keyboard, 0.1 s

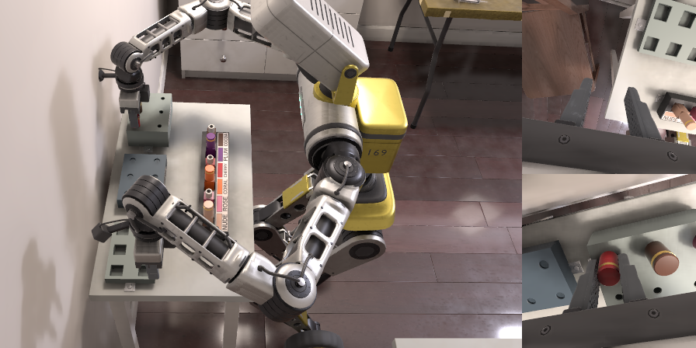R -261 1068 1072, -1 100 0, -3 0 100, 23. L -136 947 557, 0 100 0, -3 0 100, 40. Base. Camera 1153, 6 76 64, 100 -8 0

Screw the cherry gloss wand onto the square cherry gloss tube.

R> r5 x5
